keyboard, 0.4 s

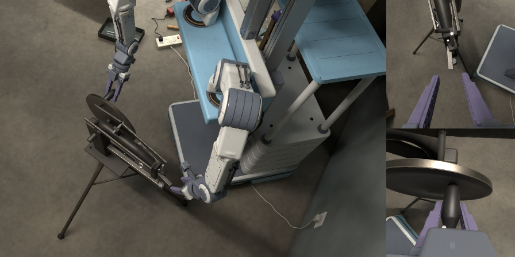R -196 1208 736, -29 87 -41, -81 0 58, 30. L 85 1141 352, -34 88 33, 70 1 71, 40. Camera 2004, 11 89 45, 99 -12 0

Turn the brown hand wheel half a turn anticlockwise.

R> d42 s29 x2
